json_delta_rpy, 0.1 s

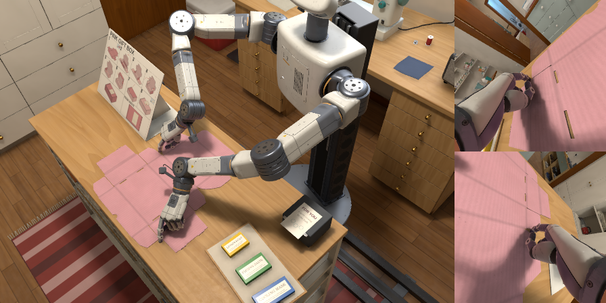R 554 -180 855, -13 -21 -97, 95 -31 -6, 0, tips 33 78 94, 28 111 120, 5 40 64, -10 38 59, -22 37 54. L 706 161 838, 6 30 -95, -87 -45 -20, 0, tips 32 -78 95, 29 -111 121, 5 -40 64, -10 -38 59, -22 -37 55. Base. Camera 815 915 2092, -26 -59 -77, -88 48 -7

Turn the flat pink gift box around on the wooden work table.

{"right": {"position": {"x": 4.3, "y": 1.2, "z": 0.0}}, "left": {"position": {"x": 1.8, "y": 3.2, "z": -0.4}}}
